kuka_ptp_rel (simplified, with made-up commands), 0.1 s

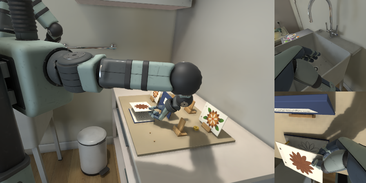R joints 101 73 56 93 44 -44 35, 435 -281 72, 7 99 -11, -4 -11 -99, 0, tips 12 33 104, 19 45 105, 5 44 105, -8 35 48. L joints 166 12 16 144 71 -14 124, 349 396 264, 53 35 -77, 55 -83 0, 81, tips 13 10 103, 18 -89 104, 3 -89 105, -11 -90 102. Torso joints 705. Base. Camera -233 -599 472, 79 48 -38, 53 -85 4

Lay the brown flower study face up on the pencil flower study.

R: PTP_REL {A1 -0.47, A2 0.44, A3 0.00, A4 0.37, A5 -0.97, A6 0.64, A7 -0.13}
